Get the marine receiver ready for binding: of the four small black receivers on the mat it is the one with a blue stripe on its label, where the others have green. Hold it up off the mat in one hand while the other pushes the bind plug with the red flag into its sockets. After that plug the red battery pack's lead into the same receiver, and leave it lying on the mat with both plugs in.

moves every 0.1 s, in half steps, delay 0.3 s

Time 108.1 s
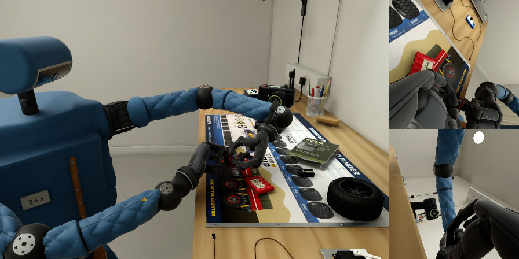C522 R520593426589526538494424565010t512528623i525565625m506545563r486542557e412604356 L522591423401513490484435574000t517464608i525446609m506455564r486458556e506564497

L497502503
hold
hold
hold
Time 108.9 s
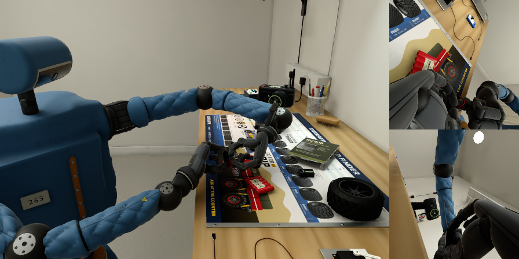C522 R520593426589526538494424565010t513528623i525565625m506545563r486542557e412604356 L522592423401513490484435574000t517464608i525446609m506455564r486458556e506564497

L497502503
L496502505
hold
hold
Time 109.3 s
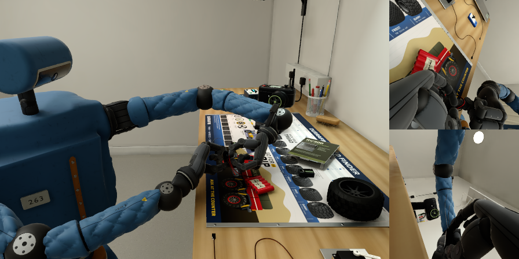C522 R520593426589526538494424565011t514528623i525565625m506545563r486542557e412604357 L522593424401512490484434573000t517464608i525447609m506455564r486458556e506564497

L497500501
hold
hold
hold
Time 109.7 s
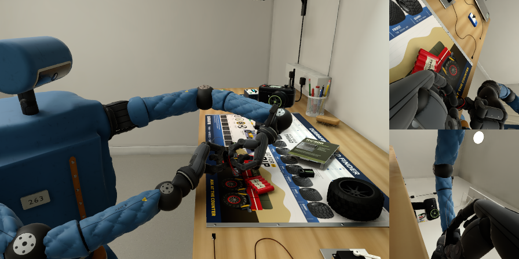C522 R520593426589526538494424565011t514528623i525565625m506545563r486542557e412604357 L522593424401512490484434573000t517464608i525447609m506455564r486458556e506564497

hold
hold
hold
hold
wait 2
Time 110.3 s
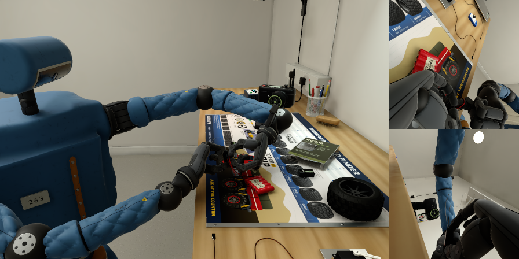C522 R520593426589526538494424565011t514528623i525565625m506545563r486542557e412604357 L522593424401512490484433573000t517464608i525447609m506455564r486458556e506564497

hold
hold
hold
hold
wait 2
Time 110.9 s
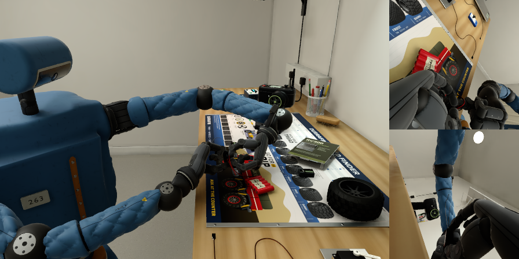C522 R520593426589526538494424565011t514528623i525565625m506545563r486542557e412604357 L522593424401512490484433573000t517464608i525447609m506455564r486458556e506564497

hold
hold
hold
hold
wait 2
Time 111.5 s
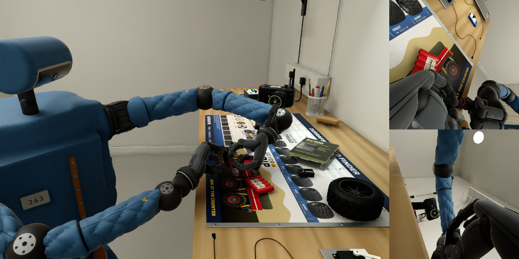C522 R520593426589526538494424565011t514528623i525565625m506545563r486542557e412604357 L522593424401512490484433573000t517464608i525447609m506455564r486458556e506564497

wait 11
L497498501
L496496500498500499500
L496492499
L496492499
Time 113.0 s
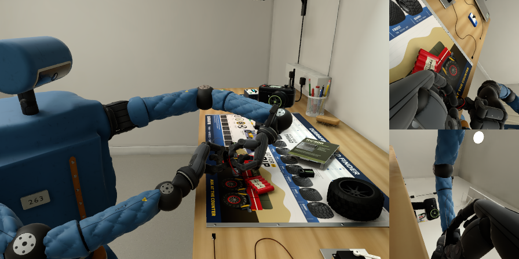C522 R520593426589526538494424565011t514528623i525565625m506545563r486542557e412604357 L522593424401512490484433573000t517464608i525447609m506455564r486458556e506564497

hold
hold
Lt501493497i500506497
Lt500498499i500502499
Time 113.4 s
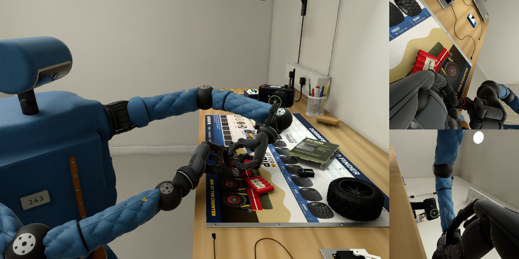C522 R520592426589526538494424565011t513528623i525565625m506545563r486542557e412604356 L522592423401513490484434573000t517464608i525447609m506455564r486458556e506564497

Lt500501500i500499500
Lt500502500i500498500
Lt500503500i500497500
Lt500505500i500494500m500501503r500501503
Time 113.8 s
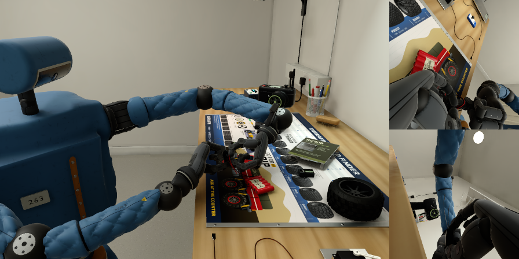C522 R520593426589526538494424565011t513528623i525565625m506545563r486542557e412604356 L522592423401513490484434574000t517464608i524447609m506455564r486458556e506564497

Li500494500m500500506r500501505
Lt500502500m500500506r500501505
Lm500500506r500501506
Li500499500m500500505r500501505
